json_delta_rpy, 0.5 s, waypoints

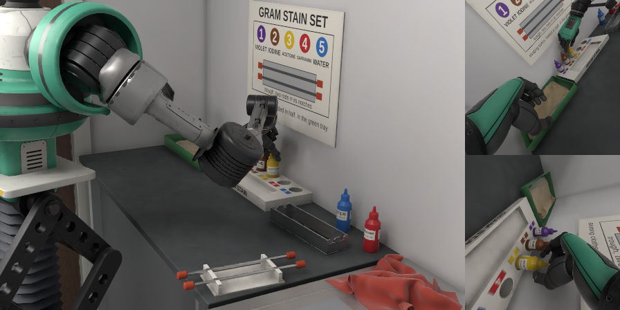R 610 -145 936, 55 -17 -82, 33 94 2, 18, tips 15 24 124, 15 71 126, 6 43 73, -10 41 64, -22 40 57. L 517 211 1016, 16 -18 -97, -67 70 -24, 34, tips 15 -23 124, 21 -72 125, 4 -72 125, -13 -72 122, -27 -74 109. Base. Camera -574 -1107 1422, 70 65 -31, 69 -73 1

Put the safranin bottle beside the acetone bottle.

{"right": {"position": {"x": -9.8, "y": 3.6, "z": 15.5}, "thumb": {"thumb_x": 0.2, "thumb_y": -0.1, "thumb_z": 0.0}, "index": {"index_x": -0.1, "index_y": -0.2, "index_z": 0.0}, "middle": {"middle_x": -0.1, "middle_y": 0.9, "middle_z": 2.1}, "ring": {"ring_x": 0.0, "ring_y": -1.0, "ring_z": 1.6}, "little": {"little_x": 1.1, "little_y": 0.0, "little_z": 2.0}}, "left": {"position": {"x": -0.1, "y": 0.0, "z": 0.1}, "thumb": {"thumb_x": 0.1, "thumb_y": 0.2, "thumb_z": 0.0}, "index": {"index_x": 0.0, "index_y": -0.1, "index_z": 0.0}, "middle": {"middle_x": 0.0, "middle_y": -0.1, "middle_z": 0.0}, "ring": {"ring_x": 0.0, "ring_y": -0.1, "ring_z": 0.0}, "little": {"little_x": 0.0, "little_y": -0.4, "little_z": 0.0}}, "base": {"forward": 0.1, "left": 0.1, "turn_left": 0.0}}
